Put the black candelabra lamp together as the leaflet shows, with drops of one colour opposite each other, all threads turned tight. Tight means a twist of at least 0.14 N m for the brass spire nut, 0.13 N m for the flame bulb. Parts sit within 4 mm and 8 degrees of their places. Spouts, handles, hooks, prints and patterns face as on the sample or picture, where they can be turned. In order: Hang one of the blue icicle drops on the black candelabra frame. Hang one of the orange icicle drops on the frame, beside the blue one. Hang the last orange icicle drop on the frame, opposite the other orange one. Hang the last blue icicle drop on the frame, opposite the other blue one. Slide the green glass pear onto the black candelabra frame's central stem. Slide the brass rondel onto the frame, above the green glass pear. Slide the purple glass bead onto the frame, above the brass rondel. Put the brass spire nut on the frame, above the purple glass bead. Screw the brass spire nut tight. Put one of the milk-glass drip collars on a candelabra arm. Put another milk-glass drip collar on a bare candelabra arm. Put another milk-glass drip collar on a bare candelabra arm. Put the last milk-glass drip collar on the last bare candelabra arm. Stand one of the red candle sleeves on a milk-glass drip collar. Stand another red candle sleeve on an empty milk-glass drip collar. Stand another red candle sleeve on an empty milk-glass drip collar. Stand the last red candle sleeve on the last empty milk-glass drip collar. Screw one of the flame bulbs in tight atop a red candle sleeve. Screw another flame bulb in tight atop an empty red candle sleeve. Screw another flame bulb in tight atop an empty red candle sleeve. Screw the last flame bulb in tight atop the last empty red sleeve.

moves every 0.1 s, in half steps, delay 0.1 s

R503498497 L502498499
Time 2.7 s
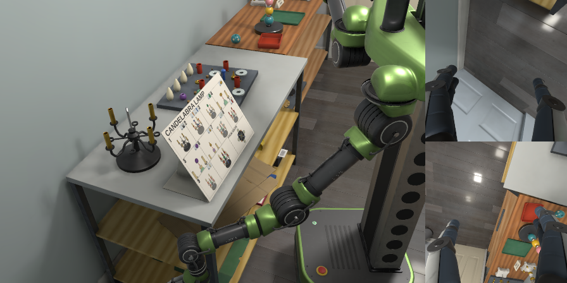C538 R628656753500600500400500507126t500425646i512574647m488574647e616631673 L457816433454588487589545490126t500575645i512426647m488426647e549737462

R503496497e498498501 L502496499
R503488497e498490501 L502490499e498488501
R501478497e497480499 L502480499e497478499
R501466497e498468501 L501468497e497466499
R501454497e498460501 L501454497e497454499
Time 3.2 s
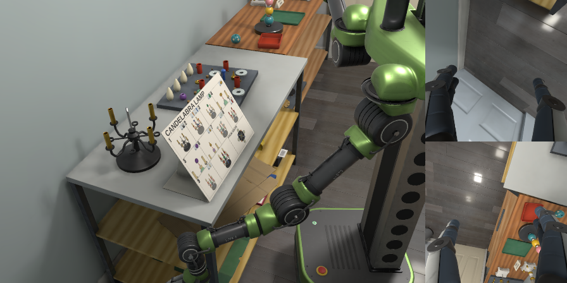C538 R628654753500600500400500507126t500425646i512574647m488574647e616629673 L458815433454588486589545490126t500575645i512426647m488426647e549735462

R503442497e499456503 L502444499e500448500
R503432497e498454505 L502434499e501446502
R503430497e499450503 L502432499e501444502
R503432497e498446501 L500432500e500442500
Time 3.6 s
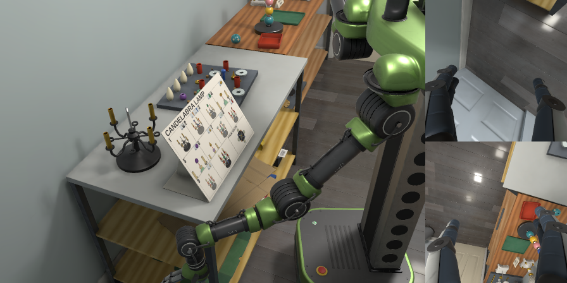C538 R628647753500600500400500507126t500425646i512574647m488574647e615622674 L458807433454588486589545490126t500575645i512426647m488426647e549728462

R501434497e498442501 L502434499e500442500
R502438499e498442501 L502438499e498440501
R502440499e498442501 L502440499e497440499
R504440498e498442501 L502442499e497438499
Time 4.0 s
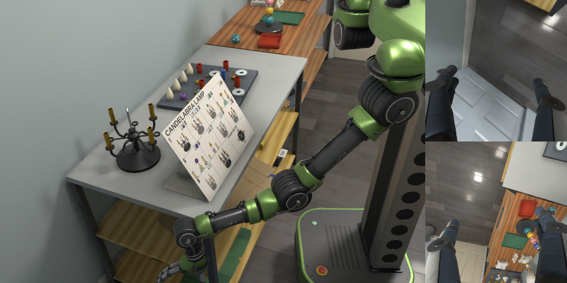C538 R628635753500600501400500507126t500425646i512574647m488574647e615613674 L457795433454588486589545490126t500575645i512426647m488426647e549718462

R504440498e500442500 L502442499e497440499
R503440497e500442500 L501442497e497440499
R503440497e497442499 L501442497e497440499
R501436497e497442499 L501438497e497440499
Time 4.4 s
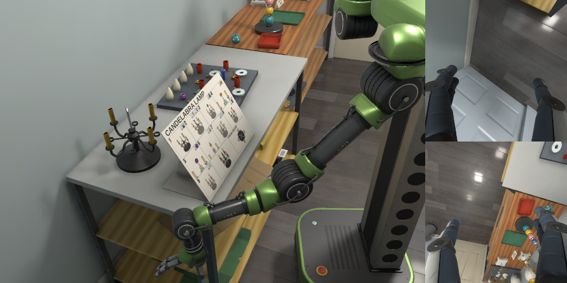C538 R628625753500600501400500507126t500425646i512574647m488574647e615603674 L457785433454588486589545490126t500575645i512426647m488426647e549708462

R501436497e497442499 L502438499e498440501
R501436497e497440499 L502436499e498440501
R504440498e498442501 L502442499e498440501
R504438498e500442500 L502440499e498440501
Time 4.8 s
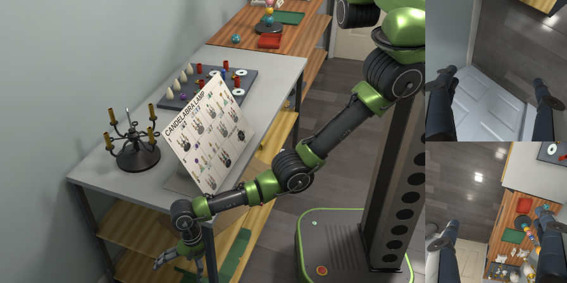C538 R628616753500600501400500507126t500425646i512574647m488574647e615593674 L457776433454588486589545490126t500575645i512426647m488426647e549698462

R504440498e500442500 L502442499e497440499
R503438497e497440499 L501438497e497440499
R503438497e497440499 L501440497e497440499
R503440497e497440499 L501442497e497438499
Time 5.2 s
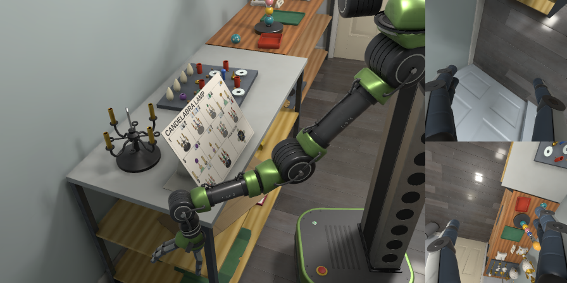C538 R628605753500600501400500507126t500425646i512574647m488574647e615583674 L457765433454588486589545490126t500575645i512426647m488426647e549688462

R503448497e499436498 L502450499e495436498
R501460497e498442496 L502460499e493444499
R501472497e498458496 L502472499e496462500
hold
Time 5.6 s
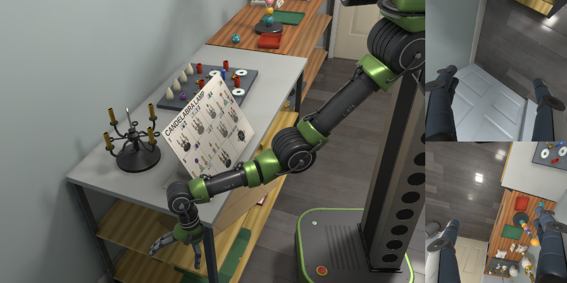C538 R628596753500600500400500507126t500425646i512574647m488574647e615572674 L458757433454588487589545490126t500575645i512426647m488426647e549678462

R503492497
hold
hold
hold
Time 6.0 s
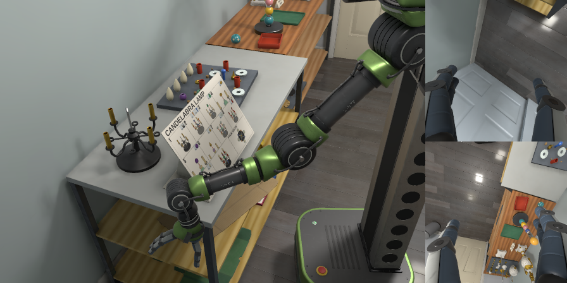C538 R628595753500600500400500507126t500425646i512574647m488574647e615570673 L457755433454588486589545490126t500575645i512426647m488426647e549676462

R488520508501494502500t500505500i500495500m500495500e492524510 L530512498504500494500
R470546520502486504500t500512500i500488500m500488500e481560526 L559526500507500486500
R447582533500476504500i500489500m500489500e470610535 L596546505508502479500
R432606535500470504500t500511499i500490499m500490499 L619556512510502474500
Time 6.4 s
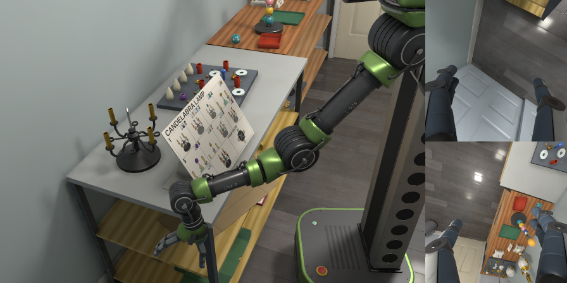C538 R626598754499600500400499504120t500430646i512568647m488568647e615573675 L461757433457589488590542491126t500575645i512426647m488426647e551678462

R423624528498466505500t500511499i500490499m500490499 L633562519510502474500
R419632519500466504500t500511500i500489500m500489500 L637564522509500472500
R419634506500466504500t500512500i500488500m500488500 L639564525507500473500
R421634494499464503500t500513500i500487500m500487500 L640562529506500473500
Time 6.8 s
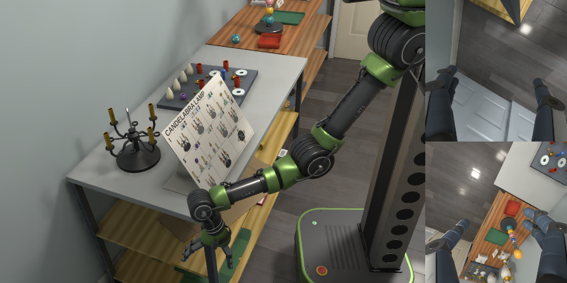C538 R612620760497600499401497483089t500446645i512553647m488553647e608597680 L485768436472596494596527492126t500575645i512426647m488426647e562687463

R422634482499464503500t500512500i500488500m500488500 L640562534505498476500
R424634473499464503500t500512500i500488500m500488500 L642560537503498477500
R427634460499464503500t500512500i500488500m500488500 L641558540503498477500
R431632450501464502500t500505500i500497500m500497500 L642556542501498478500
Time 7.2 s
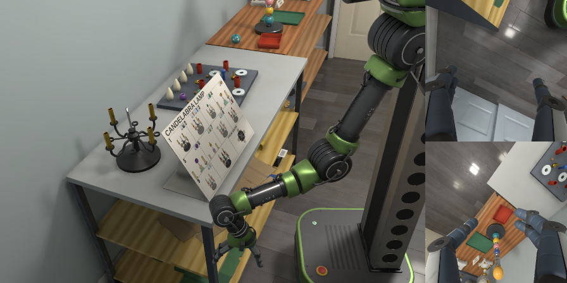C538 R600640759496600498406495466064t500459645i512540647m488540647e602623679 L505777441484599496599515493126t500575645i512426647m488426647e576695467

R436630436501464502500t500515497i500488498m500488498 L640552543500498480500
R440626426501464502500t500503500i500498500m500498500 L640552544500498480500
R448622414501464502500t500514497i500488498m500488498 L641548546500498480500
R452616403500462500500t500496501i500501501m500501501 L643548545498498481500
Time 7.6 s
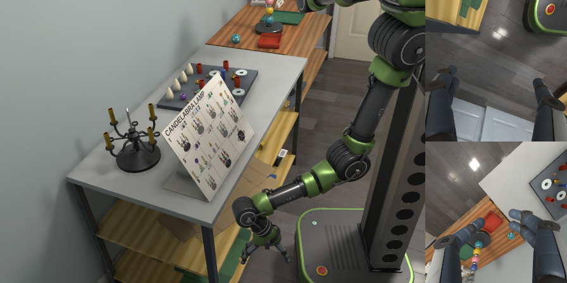C538 R589662750496600497415495447041t500472644i512530646m488530646e597648670 L529787449496600496600503494126t500575645i512426647m488426647e592700472

R461610393500462500500 L643544545498500481500
R465604384502462499500 L645542545498500481500
R475596375502464499500 L646540546498500481500
R482588368502464499500 L646538546499500483500
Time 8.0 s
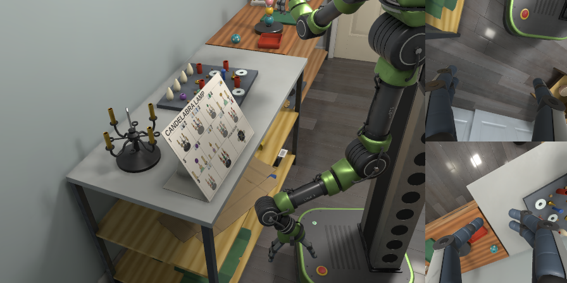C538 R580683731496600498431496428044t500469645i512530647m488530647e596671654 L556795458509599494599491494126t500575645i512426647m488426647e607703476

R490578360501464497500 L647536544499500483500
R496570355501462497500 L646534542499500483500
R505558351503462497500 L648532541501500482500
R513548354503464497500 L650530540503500481500
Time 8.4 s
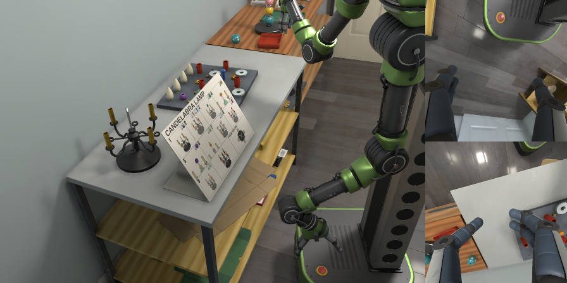C538 R578697708498600499447498415045t500468645i512530647m488530647e599689633 L580801465518598493598481495126t500575645i512426647m488426647e622702479

R515534373504470498500 L651526538503500481500
R514522399502476499500 L650524536504500480500
R512512438 L649522534504500480500
L646520531507498481500
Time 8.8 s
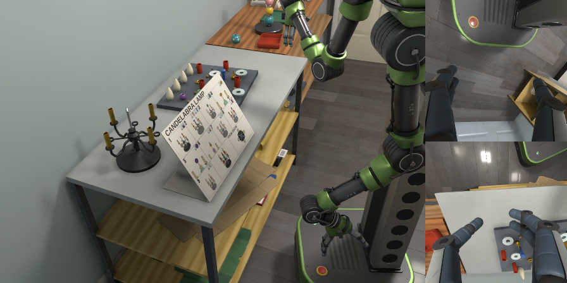C538 R580703688500600501463501407045t500468645i512530647m488530647e607698612 L605806472529596494595471494126t500575645i512426647m488426647e635700479

R504502489 L625516525505498482500
R501500497 L600510518505498487500
L561506510
L530502504502500495500
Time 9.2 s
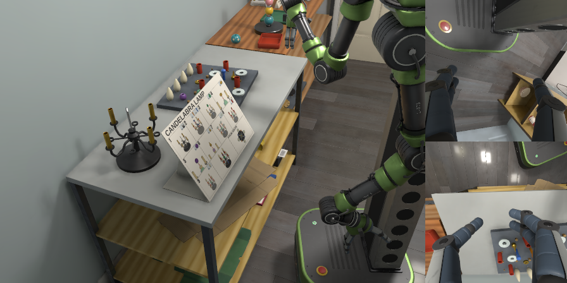C538 R581703685500600500464500407045t500468645i512530647m488530647e608700609 L624808476537593497593463494126t500575645i512426647m488426647e643698476

hold
hold
hold
hold
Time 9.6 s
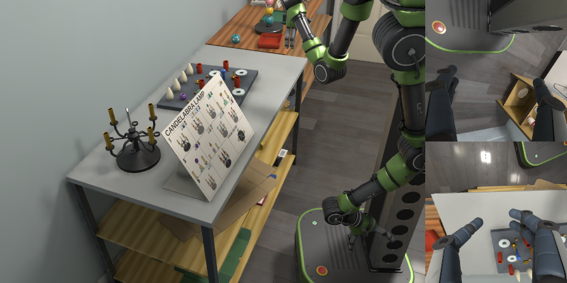C538 R581703685500600500464500407045t500468645i512530647m488530647e608699609 L628808476539592497592461494126t500575645i512426647m488426647e644697476

hold
R501498497
R503496497
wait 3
B500500501
B503497508
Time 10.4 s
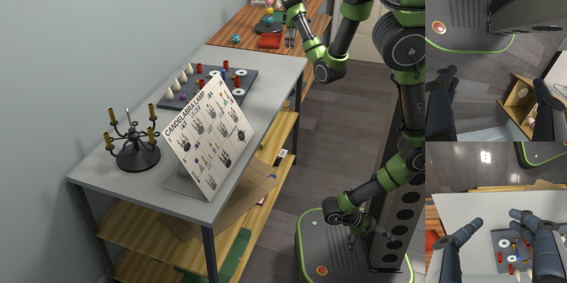C538 R581703685500600500464500407045t500468645i512530647m488530647e608699609 L628808476539592497592461494126t500575645i512426647m488426647e644697476

B507493521
B512488535
B517484548
B522480559
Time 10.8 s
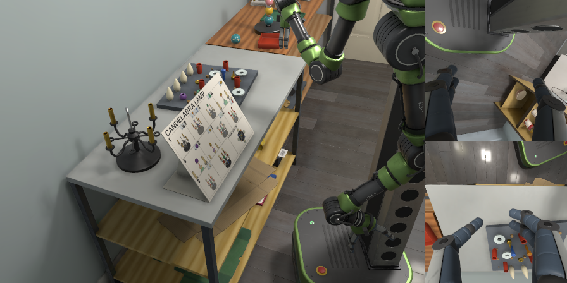C538 R570702684499600500469500405045t500468645i512530647m488530647e601699610 L629808478539592500592461499126t500575645i512426647m488426647e645697479

B525478567
B526477571
B526477572
B525477570
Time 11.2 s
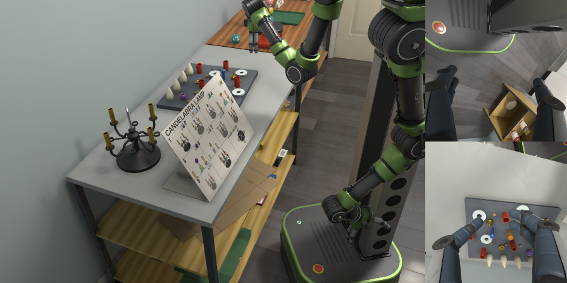C538 R531703679499600500488500401045t500468645i512530647m488530647e577699611 L629808488538592507590461517126t500575645i512426647m488426647e645697491

B523479565
R502498498 B520482557
B516486545
B511490532
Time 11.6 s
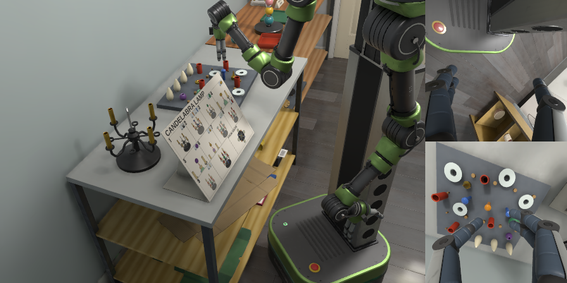C538 R494703664500600500508500400045t500468645i512530647m488530647e552699608 L627808497536592515585461534126t500575645i512426647m488426647e643697503

B506494517
hold
hold
hold
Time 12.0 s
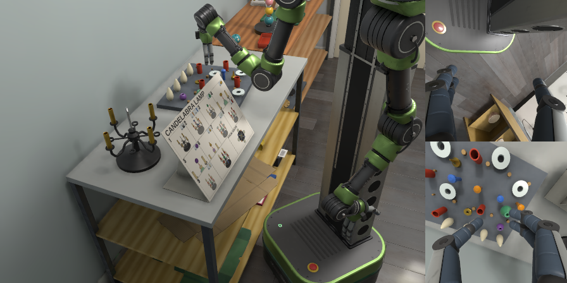C538 R483703658500600500514500401045t500468645i512530647m488530647e545699605 L627808499535592517583461540126t500575645i512426647m488426647e641697507

hold
hold
E498501
E481510
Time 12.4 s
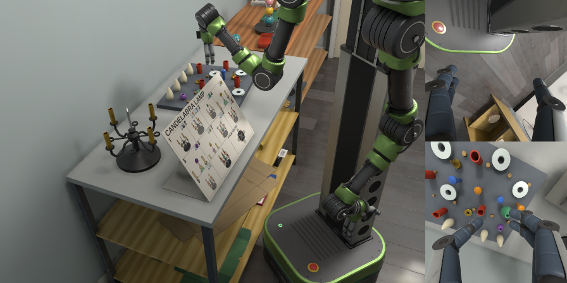C538 R484703658500600500514500401045t500468645i512530647m488530647e545699605 L627808499535592517583461540126t500575645i512426647m488426647e641697507

E452524
E422539
E405548
E410546
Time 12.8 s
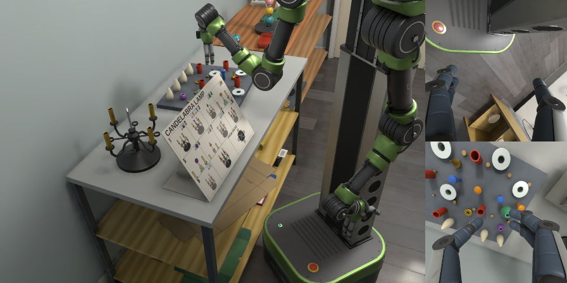C538 R484703658500600500514500401045t500468645i512530647m488530647e545699605 L627808499535592517583461540126t500575645i512426647m488426647e641697507

E435533
hold
hold
hold
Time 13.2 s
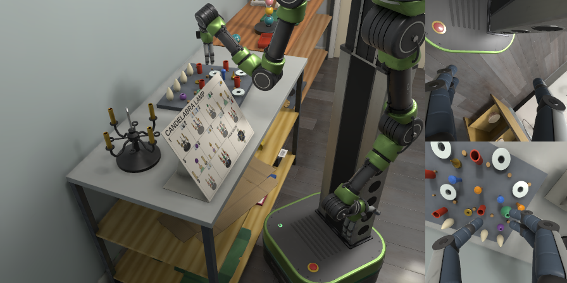C538 R484703658500600500514500401045t500468645i512530647m488530647e545699605 L627808499535592517583461540126t500575645i512426647m488426647e641697507

hold
hold
hold
R505530496
R505566491
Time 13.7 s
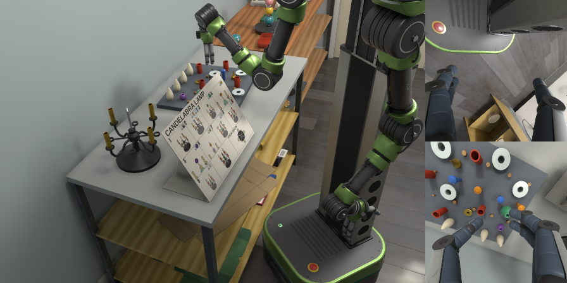C538 R484703658500600500514500401045t500468645i512530647m488530647e545699605 L627808499535592517583461540126t500575645i512426647m488426647e641697507

R507604486500502500500
R506620484
R506614484
R505594487
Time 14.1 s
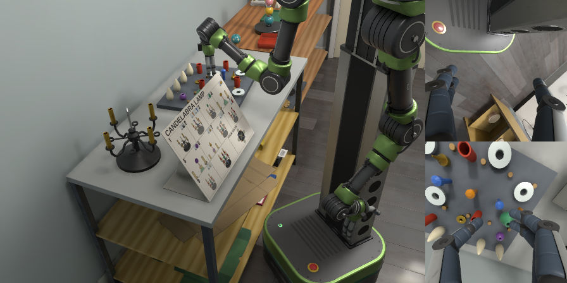C538 R484717657500600500513500401045t500468645i512530647m488530647e552701601 L627808499535592517583461540126t500575645i512426647m488426647e641697507

R505560491
R504530494500500500500
hold
R502502499
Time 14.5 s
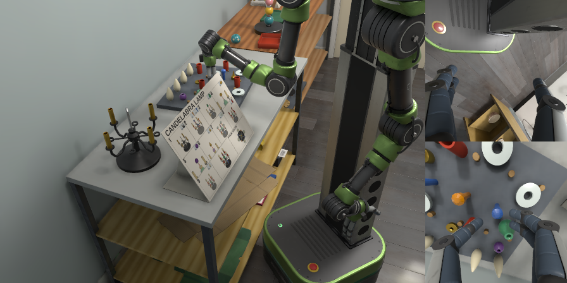C538 R485730655500600500513500401045t500468645i512530647m488530647e558702597 L627808499535592517583461540126t500575645i512426647m488426647e641697507

hold
hold
R500520500t500504500i500495500m500495500
R500538500
R500544500t500504500i500495500m500495500
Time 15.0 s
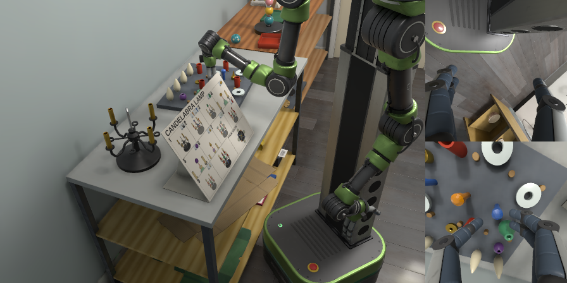C538 R485730655500600500513500401045t500468645i512530647m488530647e558702597 L627808499535592517583461540126t500575645i512426647m488426647e641697507

R500536500t500504500i500495500m500495500
R500522500t500504500i500495500m500495500
Rt500504500i500495500m500495500
Rt500504500i500495500m500495500
